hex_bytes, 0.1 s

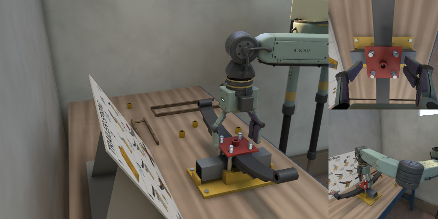R 175 402 731, -1 100 -2, 96 1 27, 100. Base. Camera 515, -1 39 92, 100 3 0

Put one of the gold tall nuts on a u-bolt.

7FD7FF7CD80080080029F800800800
